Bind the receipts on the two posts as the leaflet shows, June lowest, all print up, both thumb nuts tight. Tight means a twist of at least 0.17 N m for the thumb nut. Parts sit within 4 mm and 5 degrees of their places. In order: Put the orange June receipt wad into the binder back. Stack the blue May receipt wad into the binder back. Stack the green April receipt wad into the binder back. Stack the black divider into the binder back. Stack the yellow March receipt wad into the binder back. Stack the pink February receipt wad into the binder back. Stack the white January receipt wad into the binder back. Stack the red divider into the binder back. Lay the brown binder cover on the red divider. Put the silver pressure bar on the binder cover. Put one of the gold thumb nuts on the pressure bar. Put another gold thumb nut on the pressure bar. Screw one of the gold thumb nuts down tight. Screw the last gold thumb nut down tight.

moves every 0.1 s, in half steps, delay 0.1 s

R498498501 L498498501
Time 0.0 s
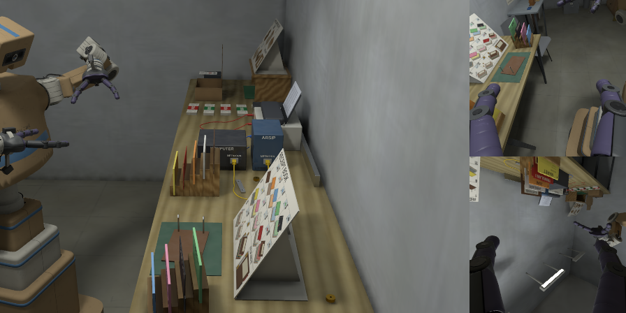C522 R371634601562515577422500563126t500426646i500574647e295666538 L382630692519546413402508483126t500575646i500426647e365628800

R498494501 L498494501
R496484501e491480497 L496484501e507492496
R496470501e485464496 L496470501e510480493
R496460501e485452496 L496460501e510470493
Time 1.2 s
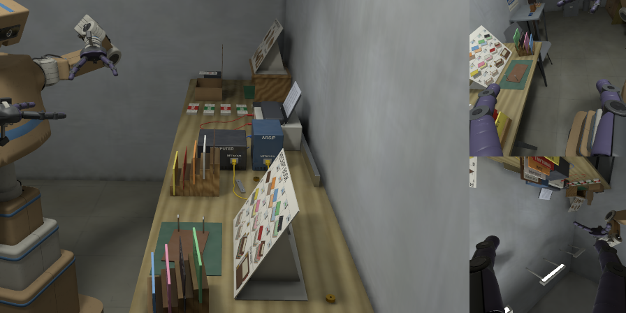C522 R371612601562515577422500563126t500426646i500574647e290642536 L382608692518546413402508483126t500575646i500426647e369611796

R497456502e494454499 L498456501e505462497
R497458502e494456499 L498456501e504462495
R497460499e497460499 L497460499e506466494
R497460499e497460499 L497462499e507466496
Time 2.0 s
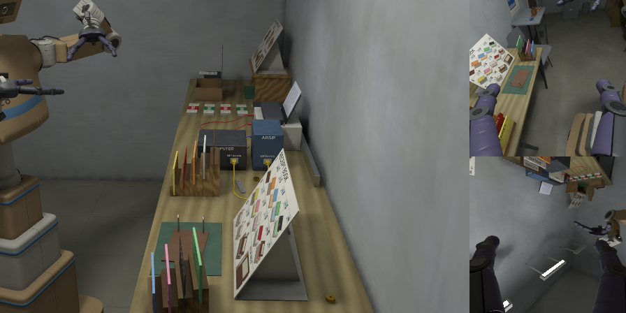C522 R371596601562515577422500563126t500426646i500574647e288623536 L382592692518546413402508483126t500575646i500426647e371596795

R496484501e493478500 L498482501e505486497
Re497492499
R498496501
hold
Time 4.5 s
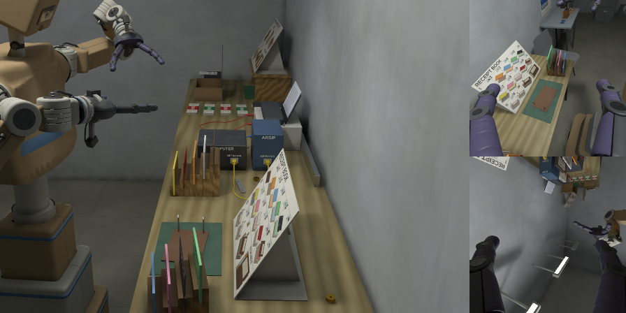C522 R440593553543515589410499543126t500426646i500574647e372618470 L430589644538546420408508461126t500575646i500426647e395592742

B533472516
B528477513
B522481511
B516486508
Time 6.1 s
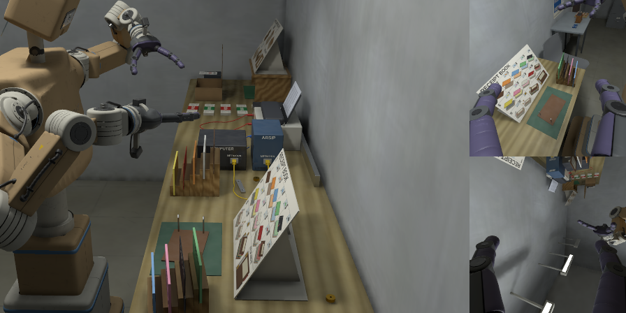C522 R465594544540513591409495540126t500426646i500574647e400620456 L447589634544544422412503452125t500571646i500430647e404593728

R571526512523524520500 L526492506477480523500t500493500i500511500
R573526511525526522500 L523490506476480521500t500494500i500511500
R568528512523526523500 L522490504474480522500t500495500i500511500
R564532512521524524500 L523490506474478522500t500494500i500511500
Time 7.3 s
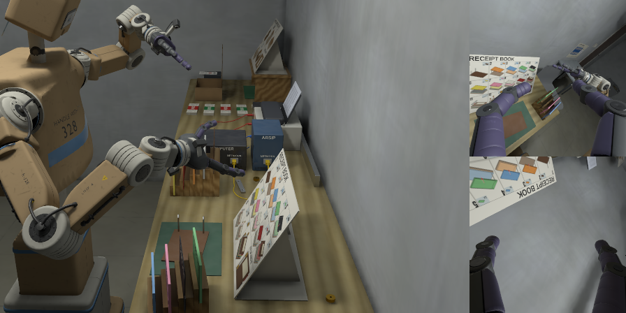C522 R499621552566520573455434559126t500426646i500574647e416636474 L464584637560529425454436438054t500541646i500470647e406597728

R508560519501508538500 L524488503476480521500t500488500i500506500
R501562526501510538500 L524490503477480523500t500487500i500506500
R486564536505516535500 L522490504477480523500t500487500
R472566548506520534500 L522488504474478522500t500492497i500514495
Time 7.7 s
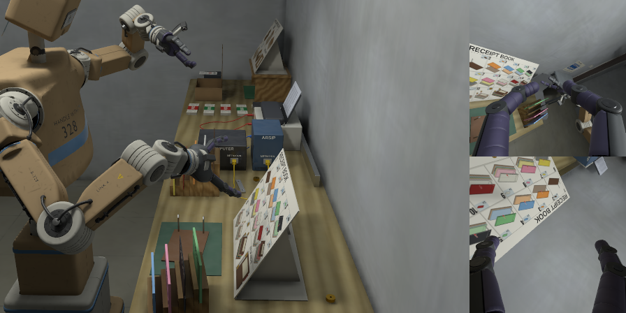C522 R501635556562537570479423560126t500426646i500574647e421636479 L470582638565527429475419446029t500527647i500481647e409597726

R454564560507524529500 L522490504474478522500t500495499i500501499
R442562568508528523500 L522488504476480521500t500498500i500499500
R433560572508530519500 L522490504477480523500
R433552569507530514500 L522492504477478523500
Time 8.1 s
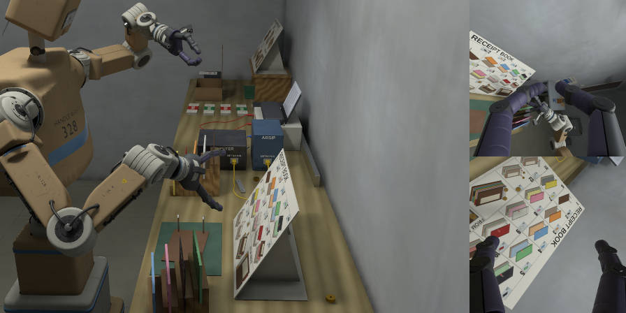C522 R493650568564546561506417556126t500426646i500574647e420644487 L476580639571526435497408460015t500518645i500486645e413596724

R444542557505526511500 L519496504477478523500e512480492
R459530540504518509500 L515500504476478521500e502478496
R476514518503510505500 L511502505476480521500e500486500
L509508506475480524500e499484498
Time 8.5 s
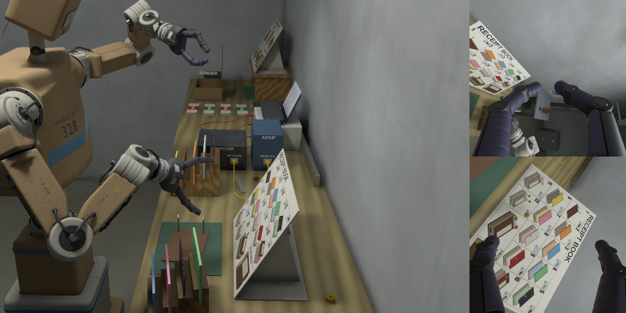C522 R482659581569550552523416550126t500426646i500574647e413655499 L481580641576528441518404478017t500517646i500484646e415592722

L507512507475478524500e500488500
L504514507476478521500e496484501
L502516506476480521500e494486502
R497498499 L501516509475480524500e497486499
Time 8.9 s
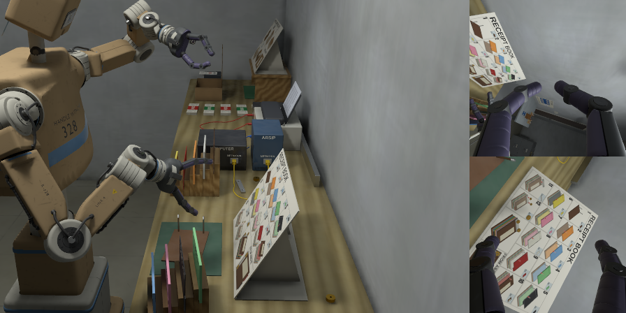C522 R481660581570550551525416549126t500426646i500574647e412657500 L483583643580531448536407499017t500517646i500484646e415589722

L501516509477480523500e499486498
L503516508477478523500e501482497
L502516506475478524500e499478496
L502516506475480524500e499484498
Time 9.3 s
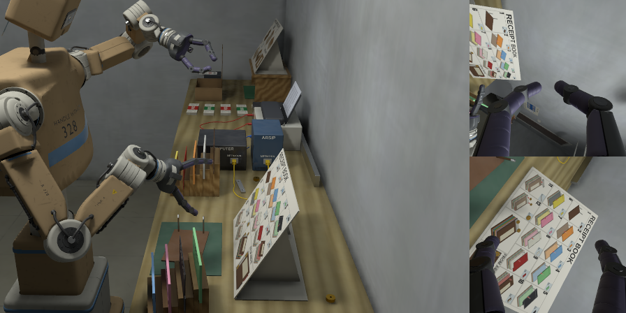C522 R481660581570550551525416549126t500426646i500574647e412657500 L484587646581535454549416522017t500517646i500484646e414585722

L503516508476480521500e501488497
L501518509477478523500e501484497
L501516509477478523500e501482494
L503514508477480523500e498482497
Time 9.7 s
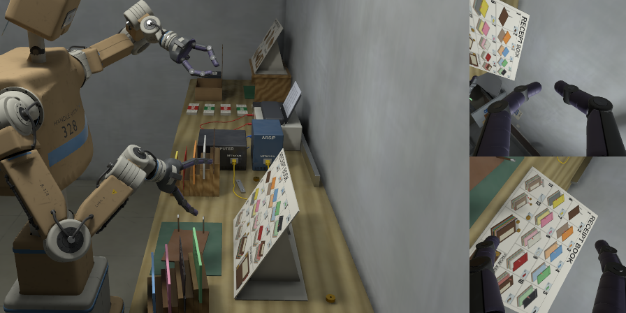C522 R481660581570550551525416549126t500426646i500574647e412657500 L485592648581542459557431544017t500517646i500484646e413582722

L503516508475480524500e501488497
L503516508474480522500e504494495
L503516508476478521500e502490496
L503516508477478523500e502488496
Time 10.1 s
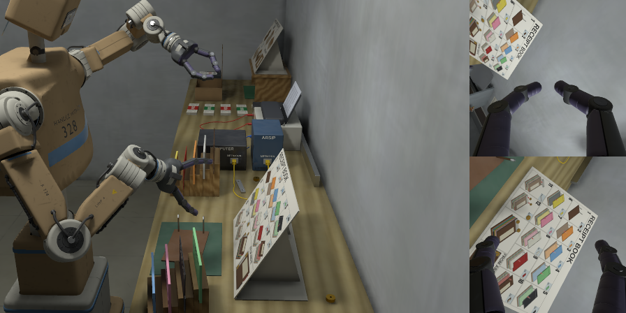C522 R481660581570550551525416549126t500426646i500574647e412657500 L486596650580548463559451564017t500517646i500484646e413579721

L503514508477480523500e504492495
L503516508477480523500e505498497
L502516511475480524500e501494497
L502516511475480524500e499494498
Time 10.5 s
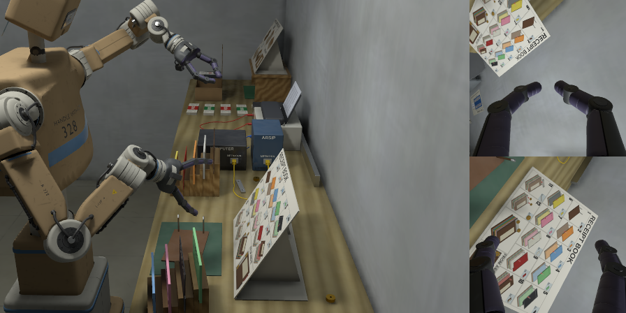C522 R481660581570550551525416549126t500426646i500574647e412657500 L487600652576555466555473579017t500517646i500484646e413577721

L504514509476480521500e502498499
L504516509476478521500
L503518508477478523500
L503516508477480523500
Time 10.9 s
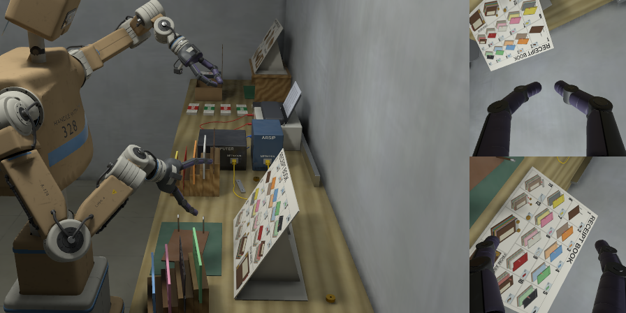C522 R481660581570550551525416549126t500426646i500574647e412657500 L489604655571562467544497590017t500517646i500484646e413577721

L504516509474480522500
L502516511476478521500
L499520513477478523500
L497522517477476520500
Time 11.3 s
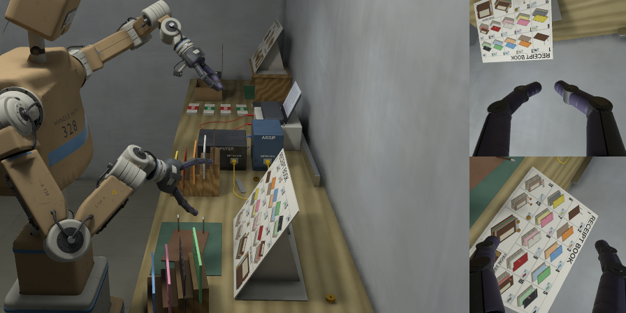C522 R481660581570550551525416549126t500426646i500574647e412657500 L490609657566567466528520594017t500517646i500484646e414578721

L493528522479474519500
L489532527481472518500
L485538532481470518500
L483542536481468515500
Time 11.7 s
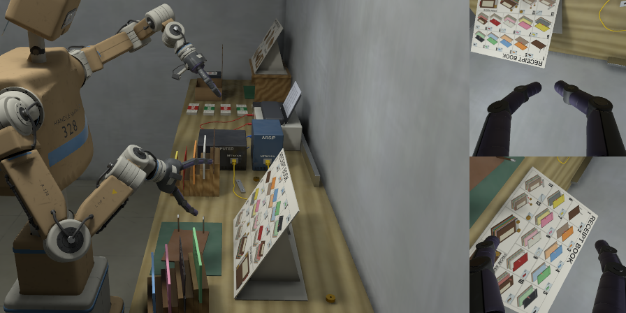C522 R481660581570550551525416549126t500426646i500574647e412657500 L489616663562572467503539592017t500517646i500484646e411583723

L480544538484468516500
L476546540486468515500
L478544539486468515500
L478546542486466515500
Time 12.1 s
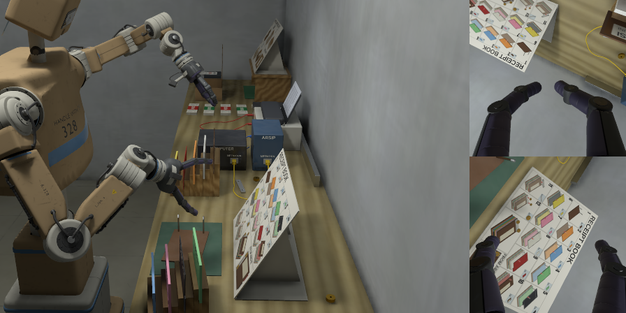C522 R481660581570550551525416549126t500426646i500574647e412657500 L485625671561574472481548585017t500517646i500484646e407586726

L478546542486466515500
L476548540486468515500
L478546539486468515500
L479544541486466515500
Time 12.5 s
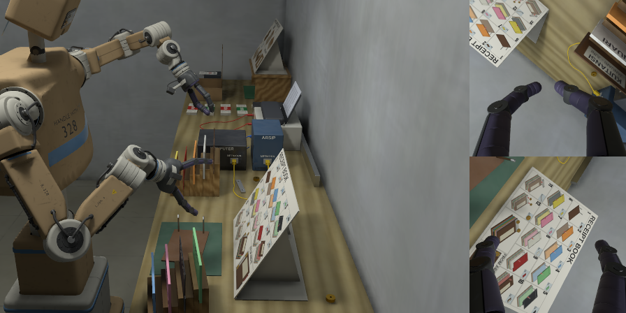C522 R481660581570550551525416549126t500426646i500574647e412657500 L481636680559578478456554572017t500517646i500484646e401590729

L479544541485466513500
L478546542485466513500
L478548542484466516500
L480542538486470515500
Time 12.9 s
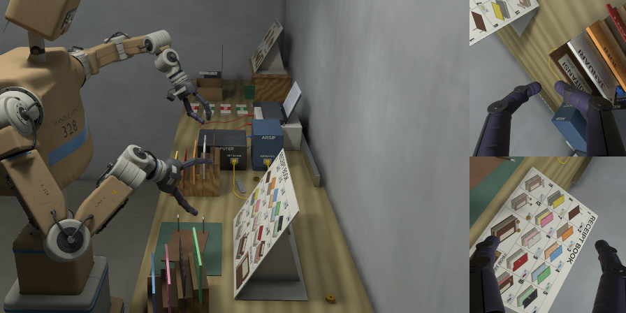C522 R481660581570550551525416549126t500426646i500574647e412657500 L476647690555582484432555549017t500517646i500484646e394594732

L487524523491482508500
L493506507
hold
hold
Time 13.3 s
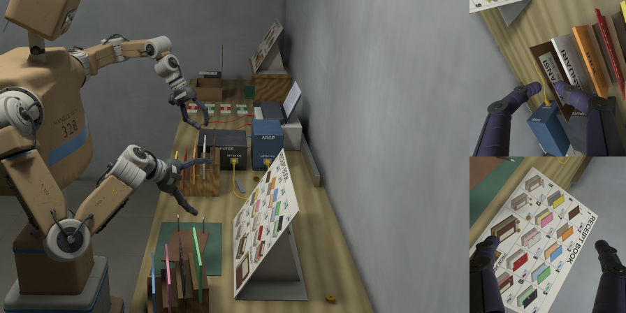C522 R481660581570550551525416549126t500426646i500574647e412657500 L474653695552584485424553538017t500517646i500484646e392595733

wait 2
R498496497 L497494495
R497494495
L497494495
L498494497500498500500
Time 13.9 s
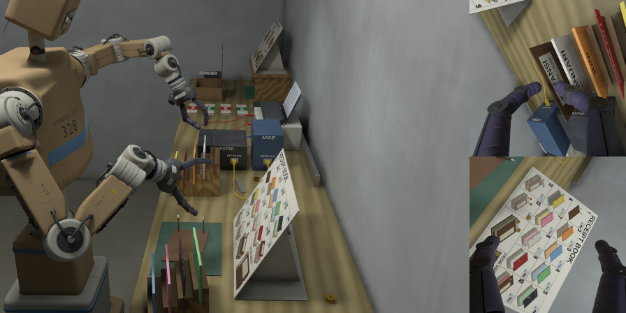C522 R481660581570550551525416549126t500426646i500574647e412656500 L474652695552584485424553538017t500517646i500484646e392595732

hold
hold
L491518516494488506500
L482538534489474512500
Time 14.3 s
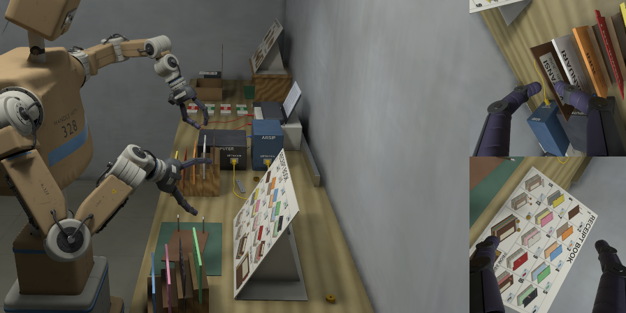C522 R481660581570550551525416549126t500426646i500574647e412656500 L474652695552584485424553537017t500517646i500484646e392595732

L478548542486466515500
L478546542485466513500
L478544542485466513500
L478542539486468515500
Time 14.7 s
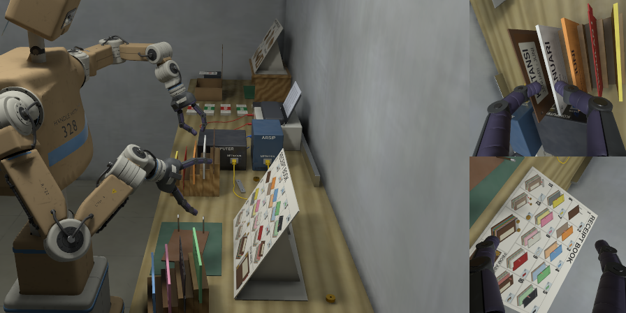C522 R481660581570550551525416549126t500426646i500574647e412656500 L470663704546588487413547511017t500517646i500484646e388597733

L482534531489474512500
L487524523493482507500
L492512513497490502500
hold
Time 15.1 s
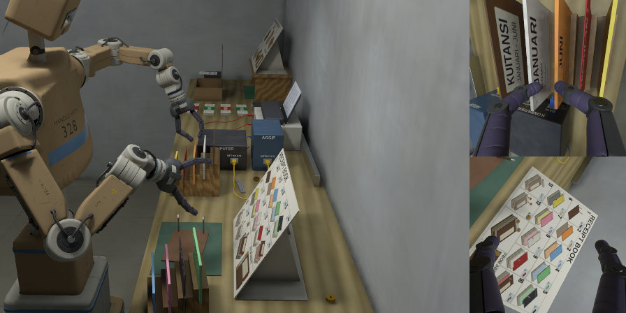C522 R481660581570550551525416549126t500426646i500574647e412656500 L467670710541590488409541494017t500517646i500484646e387598734

hold
L499496496500500500500
L499500496
L498516497
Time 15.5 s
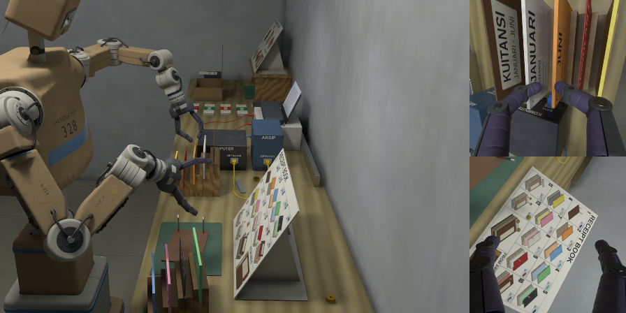C522 R481660581570550551525416549126t500426646i500574647e412656500 L467671711541590488409540492017t500517646i500484646e387598734

L496534498
L496542498
L496538498
L497520499500498500500
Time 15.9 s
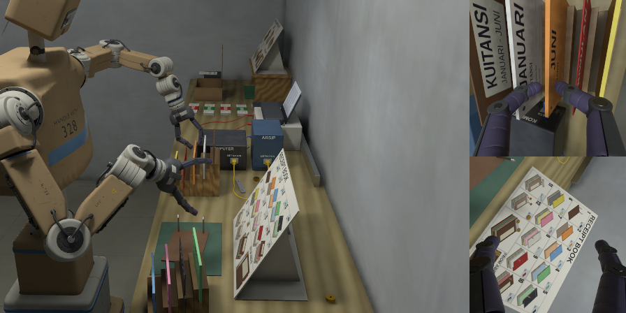C522 R481660581570550551525416549126t500426646i500574647e412656500 L467678711541590488409540492017t500517646i500484646e388599733

hold
L496498498
hold
R497498502t500505500i500495500 Lt500495500i500505500
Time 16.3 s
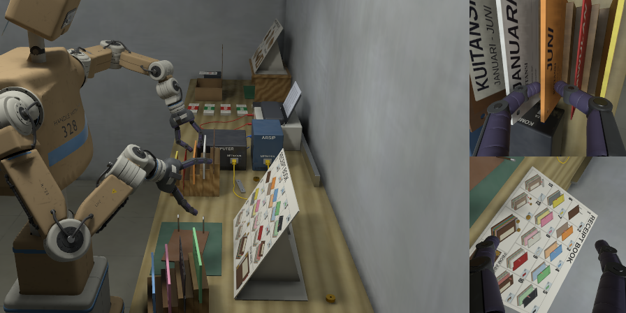C522 R481660581570550551525416549126t500426646i500574647e412656500 L467680711541590488409540491017t500517646i500484646e388600733

R495500521
R493502543503498501500t500505500 L499496498t500495500
R494512569t500503501i500495501 Lt500495500i500505500
R496522583503498501500t500514503i500478504 Lt500495500i500505500
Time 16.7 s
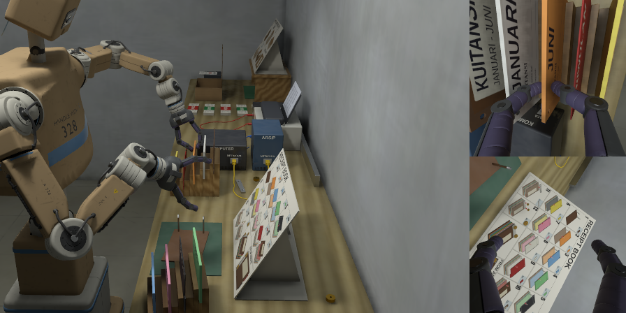C522 R480661590569550552525416548121t500431646i500568647e412658506 L467680711541590488409540491006t500512646i500489647e388600733

R498528569500500500500t500504501i500492502 L498494497t500495500i500505500
R499526544498502497500t500513502i500479502 L498494497501500502500t500489495i500517492
R497516521498502497500t500493498i500512497 L501490497501502509500t500478487i500533479
R497504502499502498500t500493498 L501486497500504517500t500470479i500543466
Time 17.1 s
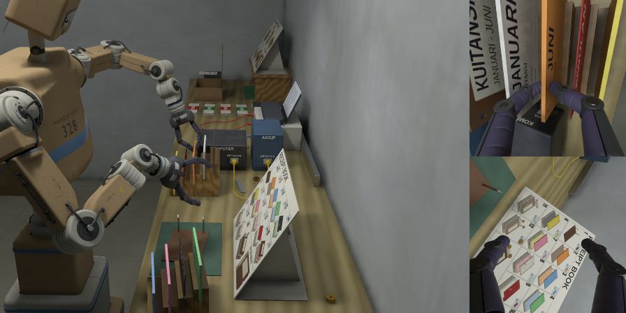C522 R481667601570550551525416549094t500441649i500552650e415657510 L466680711540591489408539491002t500509646i500490647e388600733

L503480498498504526500i500541468
Ri500507498 L504476499498504533500t500471481i500542468e581492477
L505474497500506539500e593480463
L504470495500506539500e597470454
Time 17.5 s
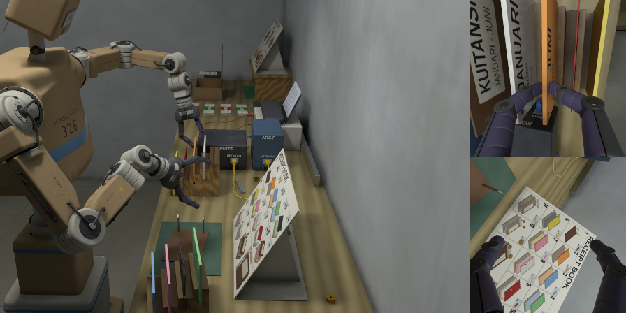C522 R481667601570550550525416549118t500432646i500567647e416657511 L467677711521597486402520494000t500507645i500492646e399599730

L503450491500504532500e582454457
L504432481500502524500e564436459
L506442448497498517500e555436456
L510462411493496514500e552448452
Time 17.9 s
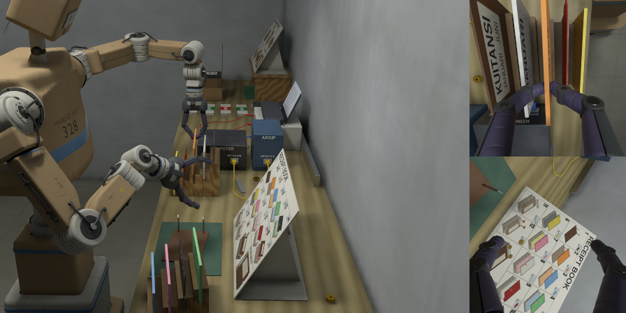C522 R481667601570550551525416549119t500432646i500567647e416657510 L468666706499599484400499496000t500508645i500492645e417587720

R499498498 L511482391493496514500e555466449
L513490387492496513500e554470444
L516500388491496511500e553482442
L519510388492498510500i500540470
